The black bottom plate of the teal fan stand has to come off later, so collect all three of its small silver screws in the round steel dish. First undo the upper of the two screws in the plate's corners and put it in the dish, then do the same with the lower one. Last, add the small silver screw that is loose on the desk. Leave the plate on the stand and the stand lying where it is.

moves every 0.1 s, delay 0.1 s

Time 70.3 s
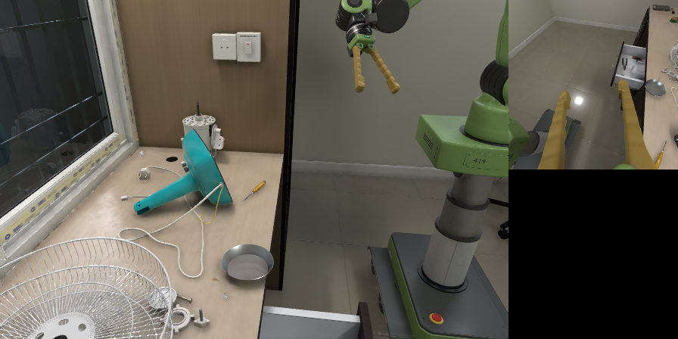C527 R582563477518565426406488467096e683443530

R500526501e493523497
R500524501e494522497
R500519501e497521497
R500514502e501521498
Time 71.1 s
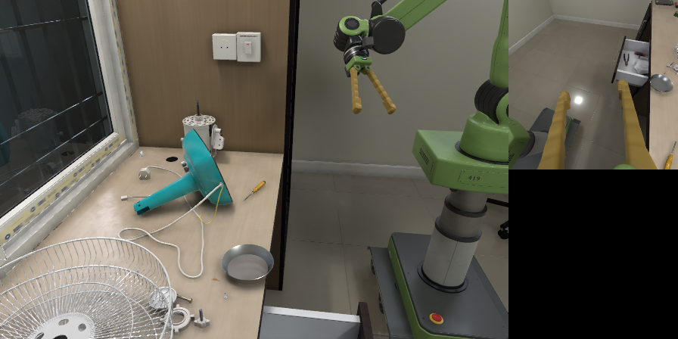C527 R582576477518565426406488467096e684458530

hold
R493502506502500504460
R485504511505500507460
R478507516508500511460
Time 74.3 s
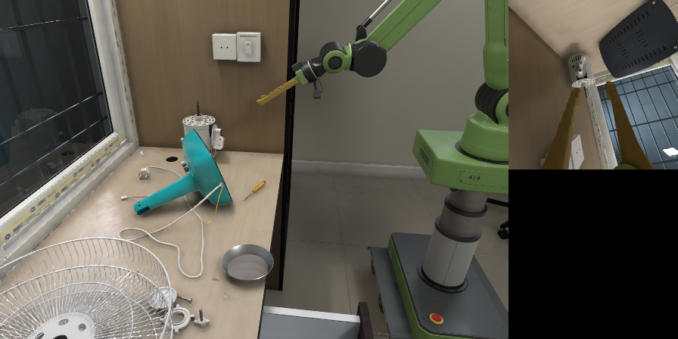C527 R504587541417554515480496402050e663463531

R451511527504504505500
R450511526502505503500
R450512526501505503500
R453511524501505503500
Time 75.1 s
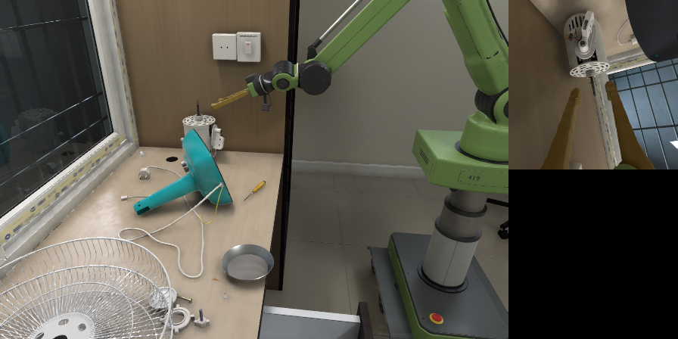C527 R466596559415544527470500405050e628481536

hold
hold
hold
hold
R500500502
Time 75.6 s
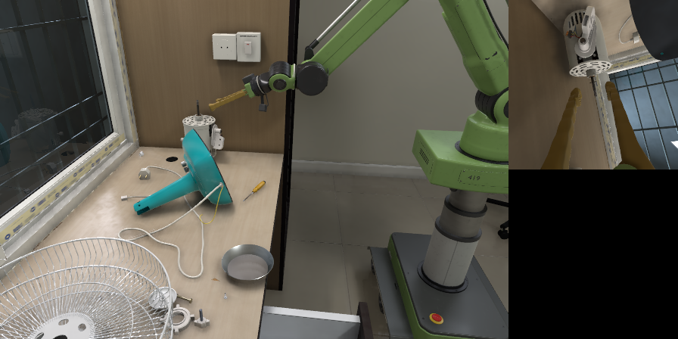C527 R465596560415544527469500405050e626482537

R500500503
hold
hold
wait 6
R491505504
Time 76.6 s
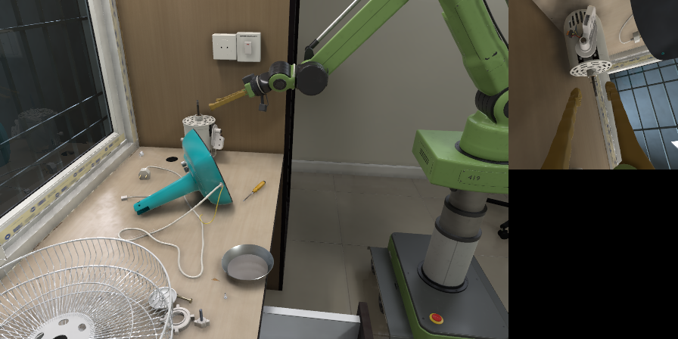C527 R465596560415544527469500405050e626482537

R481511507
R474516510
R475516510
R477516508
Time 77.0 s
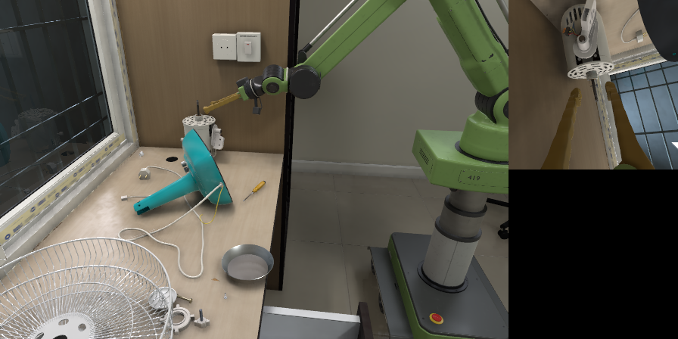C527 R458600563415544527469500405050e620487538

R481515507
R487512505
R490510504
R495506503
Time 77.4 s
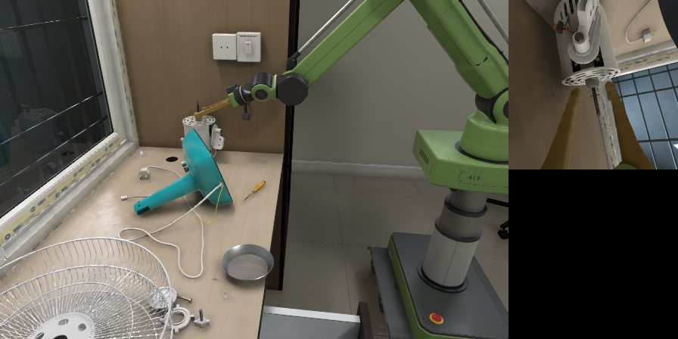C527 R450606565415544527469500405050e612494540

hold
hold
hold
R500500501
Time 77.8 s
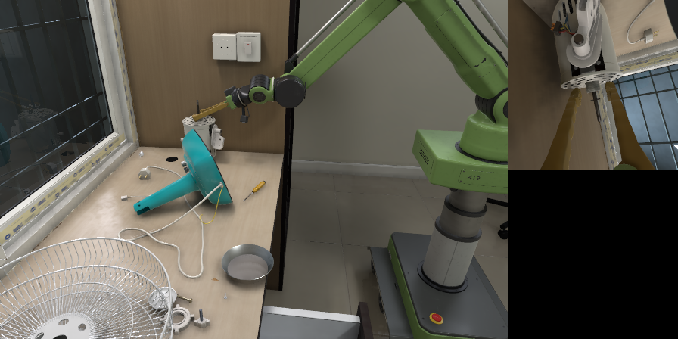C527 R448608566415544527469500405050e611496540

R500500501
R500501501
hold
R500501501
hold
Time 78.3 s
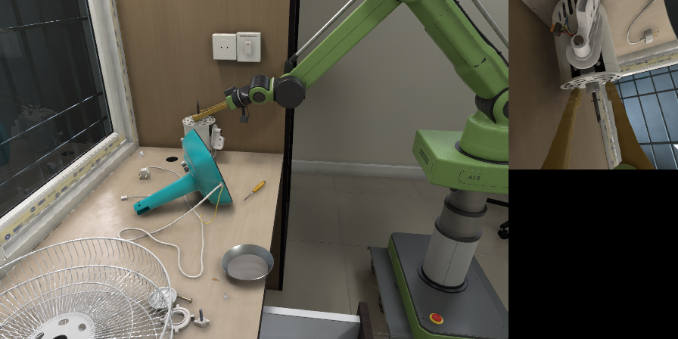C527 R448608566415544527469500405050e611496540

R500501501
hold
R500501502
R500501502
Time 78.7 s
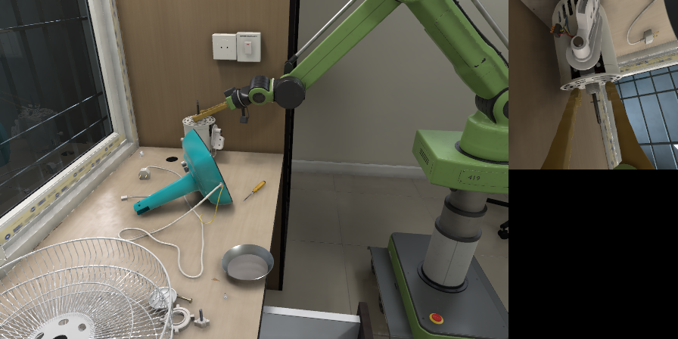C527 R448609566415544527469500405050e610496540

hold
R501501501
R501501501
R500501501
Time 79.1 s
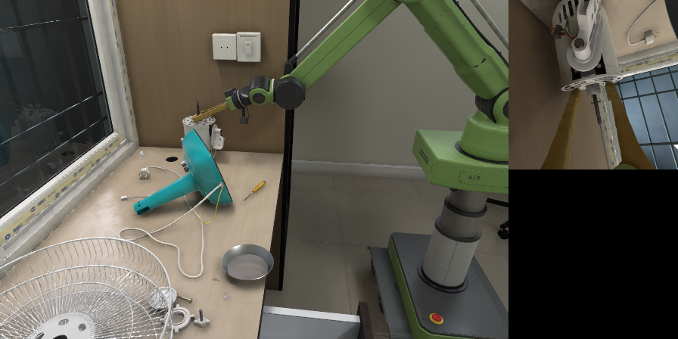C527 R448609566414544527469500405050e610496540

R500499501
hold
hold
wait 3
R500500501500501500460
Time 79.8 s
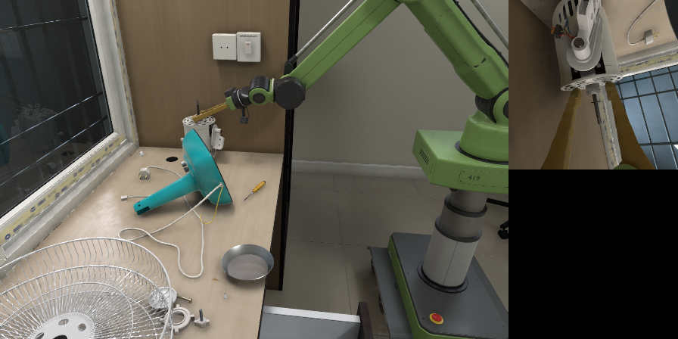C527 R448609566415544527469500405050e610496540

R500499501501501501460
R500499501501500501460
R501500502500500500460
R500500502499500500463
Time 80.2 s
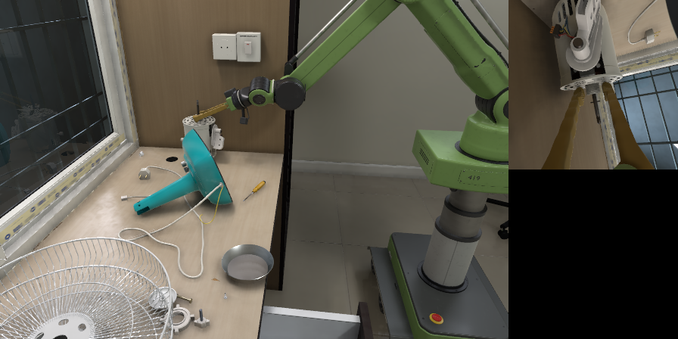C527 R448609566414543528469500405033e610496540

hold
R500500502500500500500
hold
hold
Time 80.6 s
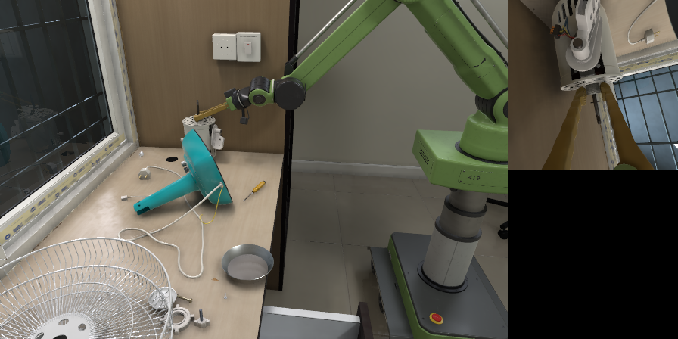C527 R448609566414543528469500405028e610496540

R500493501
R499486500
R498479498
R497476497
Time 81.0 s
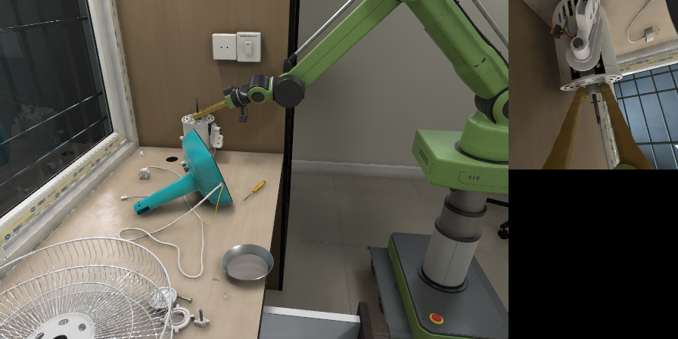C527 R448606565415544528469500405028e611495540

R492473495
R487473494
R481476492
R475480492
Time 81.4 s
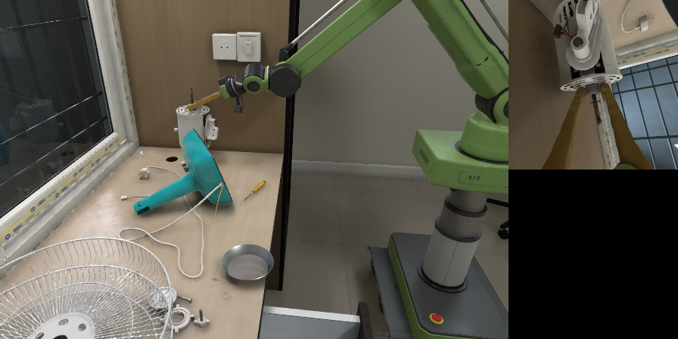C527 R443597563415544528469500405028e613493538

R473482490500499501500
R472484488
R472487487500498501500
R472489487
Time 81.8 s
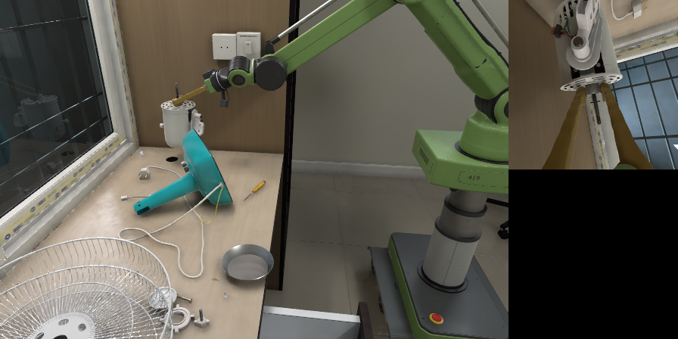C527 R430591558415545528469500405028e610497537

R471491488500497501500
R471492487
R472492487500497501500
R473492484
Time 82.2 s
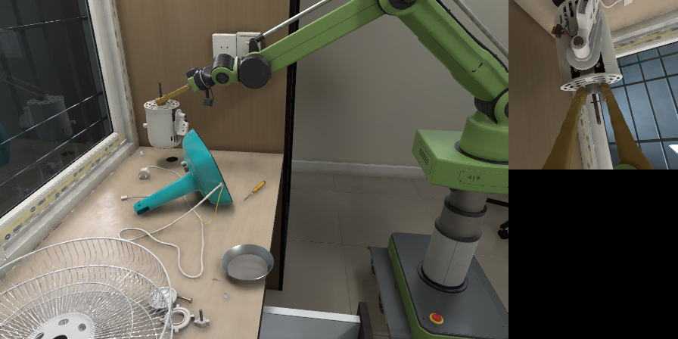C527 R417589552414545525472500404028e603504535

R474493481500497501500
R477493477500497501500
R482493474500497502500
R486494472500497501500
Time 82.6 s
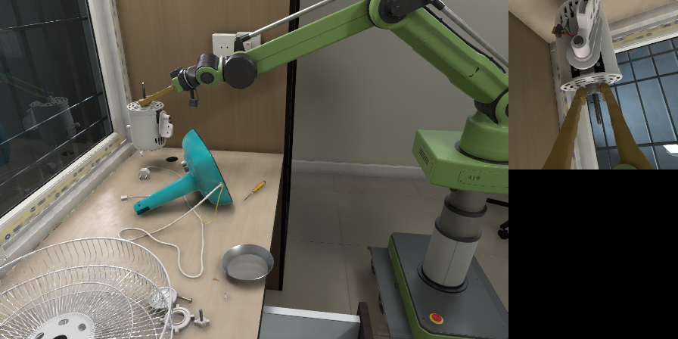C527 R406588544413545521476500403028e597513532

R490495468500496501500
R493495468500496501500
R495495468500497501500
R495496467500497501500
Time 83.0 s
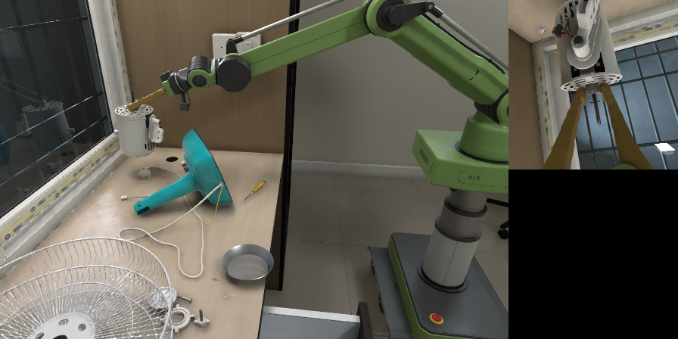C527 R401588530412544517481500402028e594517528

R495496467500497501500
R494495468500496501500
R494496468500496501500
R495496468500497501500
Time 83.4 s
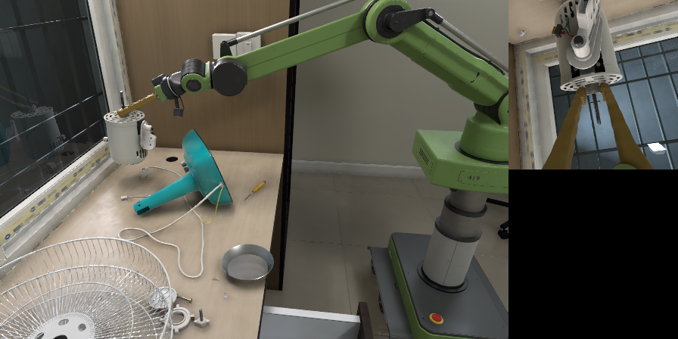C527 R397588516411544513485500401028e592521523

R495495467500497501500
R495495467500497500500
R496497469500497501500
R496497467500497501500
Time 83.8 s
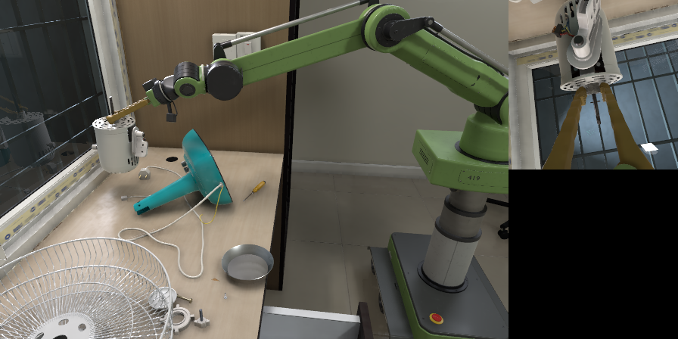C527 R394588501411544510490500401028e590526517

R496498467
R497500468
R497501468500499501500
R498501469
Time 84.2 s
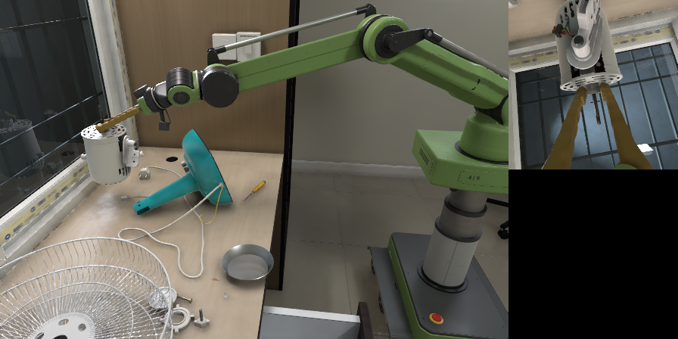C527 R392590487411544508491500400028e588532511

R499500474
R500499480500499501500
R501498490
hold
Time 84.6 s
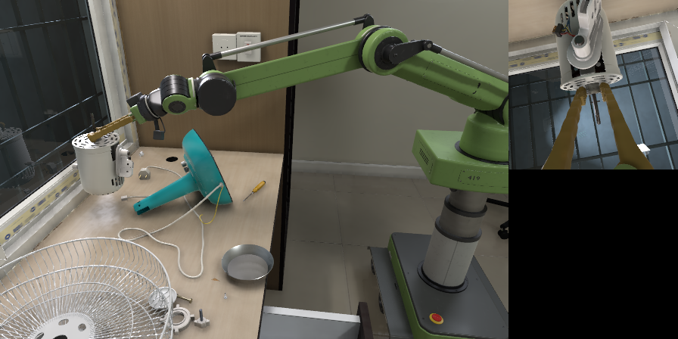C527 R390591476410544507493500400028e586538506

hold
hold
hold
hold
R502493501
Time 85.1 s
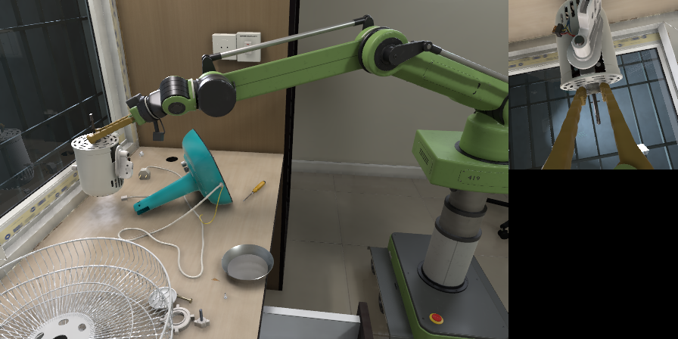C527 R390592476410544507493500400028e586539506

hold
hold
hold
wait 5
R508500499
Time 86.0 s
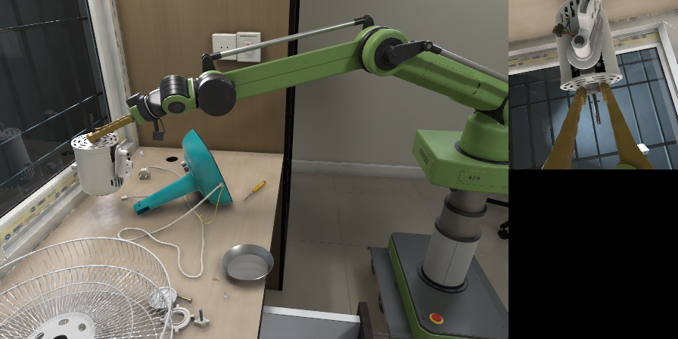C527 R390591476410544507493500400028e586539506

R514506496
R516510494
R513512496
R509512499
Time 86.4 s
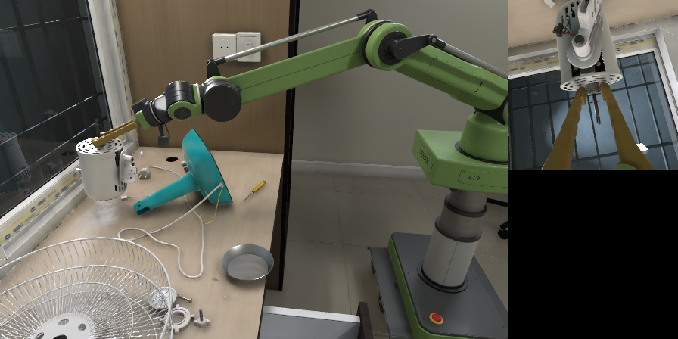C527 R394595474410543507493500400028e588534505

R507513500
R505513500
R504512500
R503510501
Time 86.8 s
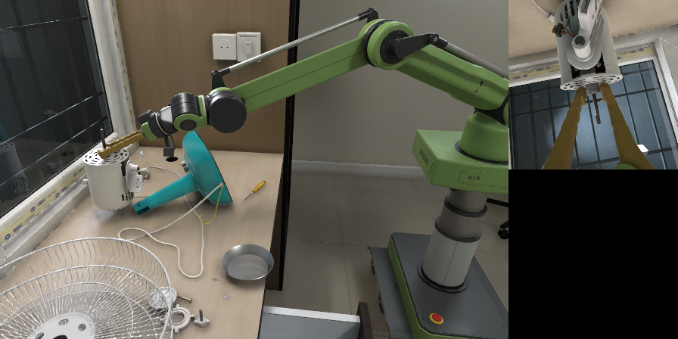C527 R397602473410543507493500400028e588534504

R502508501
R502503501
R502501501
R502502501
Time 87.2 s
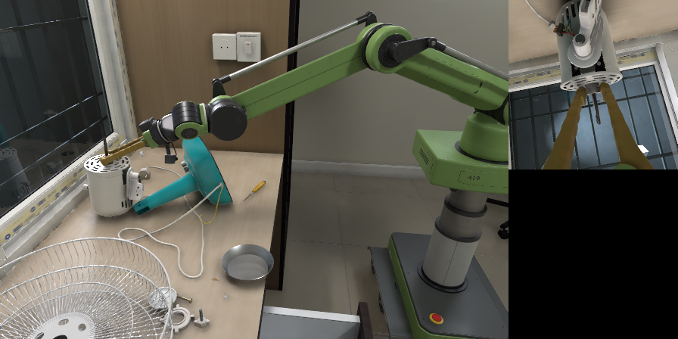C527 R397607473410543507493500400028e587536504

hold
hold
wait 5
R501497501500500500500
hold
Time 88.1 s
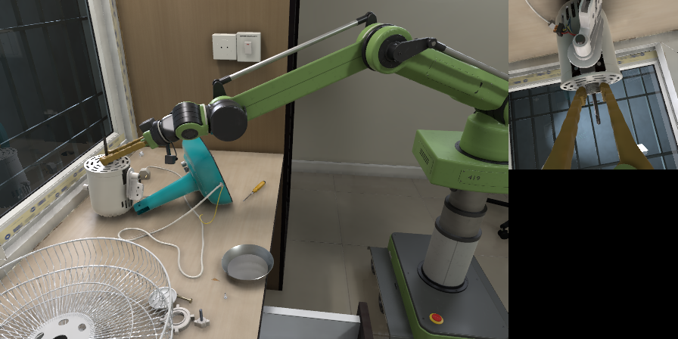C527 R397607473410543507493500400028e587537504

hold
hold
R502496501
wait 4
R502495501
hold
hold
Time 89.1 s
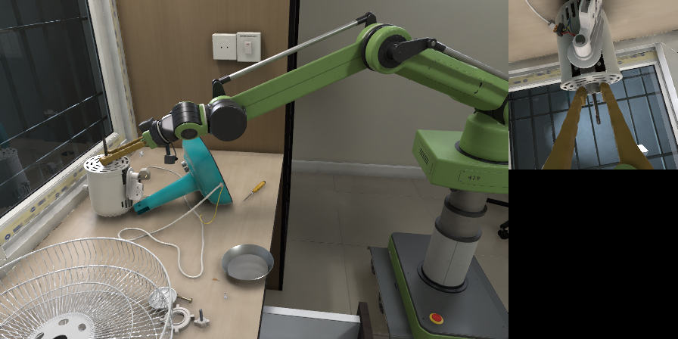C527 R397607473410543507493501400028e587537504

hold
R501498501500500500522
hold
hold
hold
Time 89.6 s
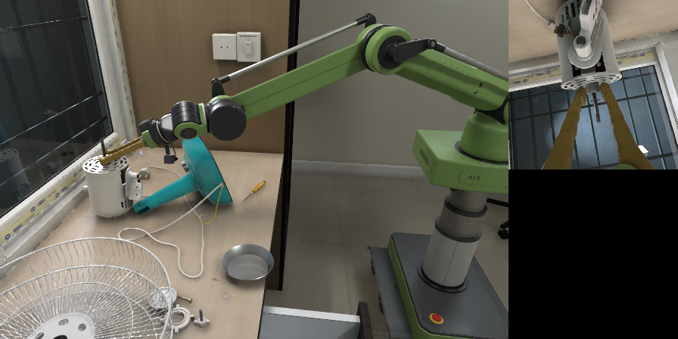C527 R397607473410543507493501400032e587537504

hold
hold
hold
hold
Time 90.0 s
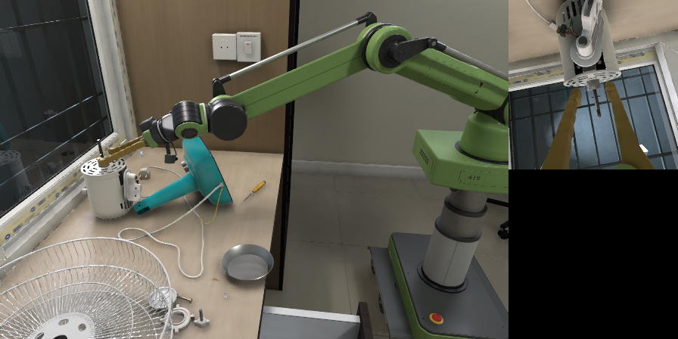C527 R397607473410543507493501400050e587537504

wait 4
R500500502
hold
R500500501
hold
hold
R508494501
R517487500
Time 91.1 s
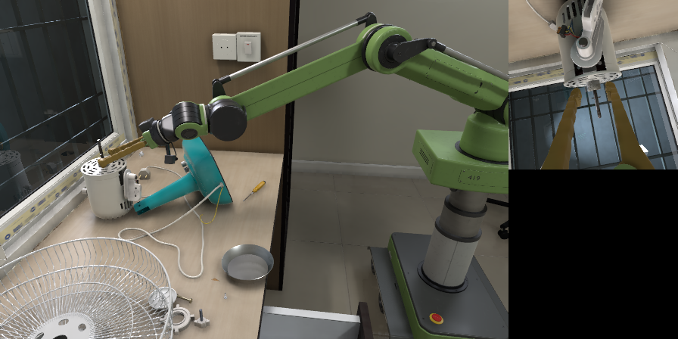C527 R397607473410543507493501400050e587537504

R524478500
R526473500
R533469501
R540467502
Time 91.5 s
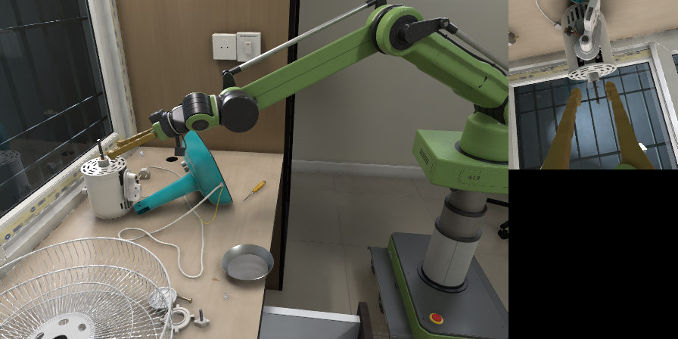C527 R406599473410543507493501400050e593523504

R545466504499501499500
R546466506498502498480
R547470508494504497500
R545475510490507496500
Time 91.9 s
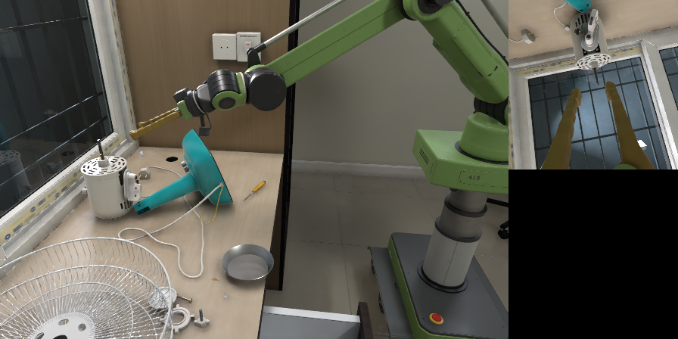C527 R424585473410544507492499400050e608502506

R538483512487510494500
R530490512486512493500
R526494513485512493500
R526494512485512493500
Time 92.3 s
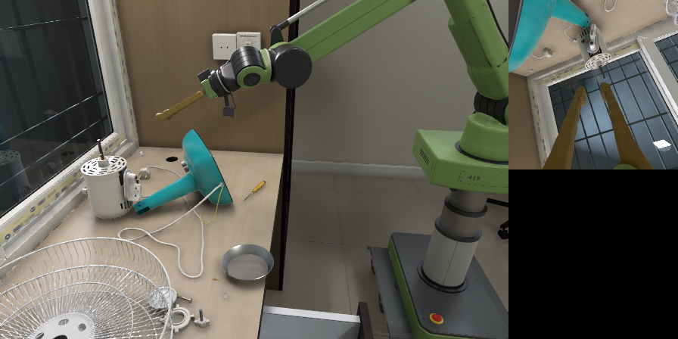C527 R441578478415552510478483404030e621488509

R525495513485512493500
R525496512486511493500
R525496512486512493500
R524496512486512493500
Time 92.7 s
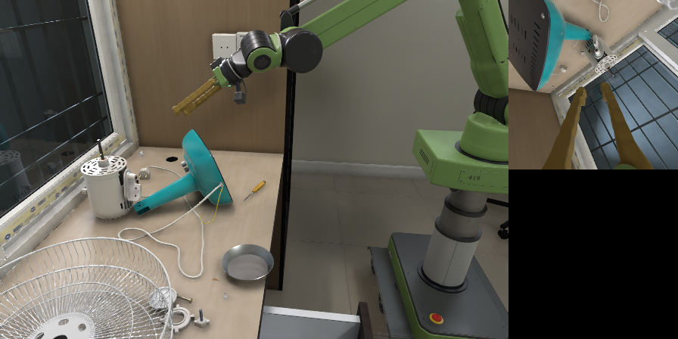C527 R452576482422562512461466415030e628482511

R523498512486512493500
R524498513486512493500
R524499512486513493500
R524499512486513493500
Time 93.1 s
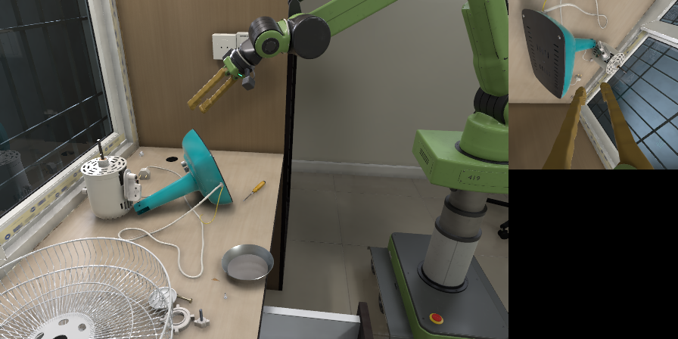C527 R462575487430571511443455431030e635477514

R523499512486512493500
R523498513486513493500
R523499513487513492500
R523501512487513492500
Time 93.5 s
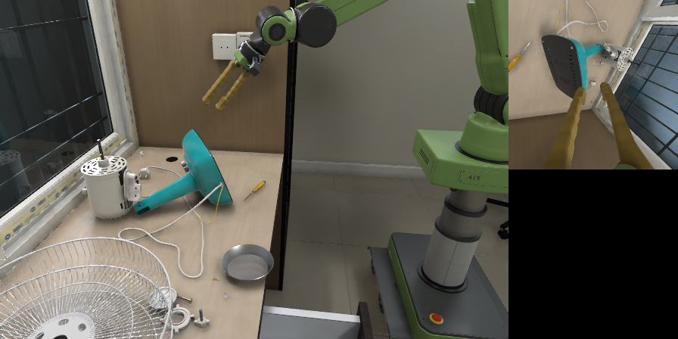C527 R472574491439579508427449454030e640473518

R522502513487513492500
R522502513487513492500
R521503513487512492500
R522503513487512492500
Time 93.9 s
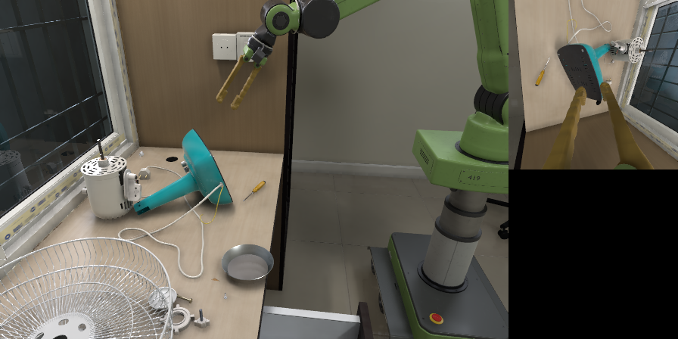C527 R481575496449586502415451479030e645470521

R521503513488513491500
R521503512488513491500
R521504513488513491500
R521504514488513491500
